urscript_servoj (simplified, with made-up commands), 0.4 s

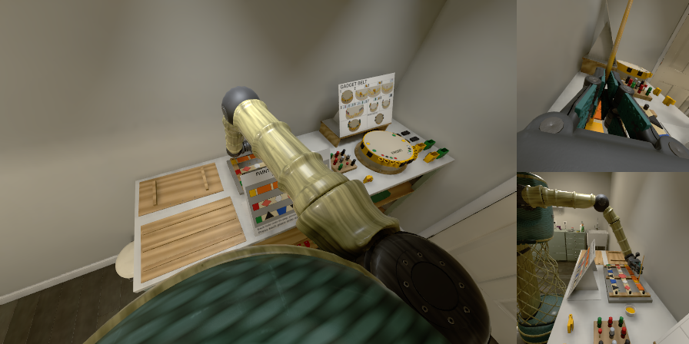R joints 94 -1 -6 65 -83 -89 -30, 832 -488 130, -9 -100 3, -100 9 1, 7. Torso joints 830. Base. Head -27 50. Camera 119 -35 825, 58 -29 -76, -45 -89 0
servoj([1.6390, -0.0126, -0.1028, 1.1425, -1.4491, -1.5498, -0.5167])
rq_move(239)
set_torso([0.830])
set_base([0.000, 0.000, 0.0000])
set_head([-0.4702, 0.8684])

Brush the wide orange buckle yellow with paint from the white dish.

servoj([1.6683, -0.0260, -0.0998, 1.2353, -1.4460, -1.5416, -0.4481])
rq_move(255)
set_base([0.000, 0.000, 0.0002])
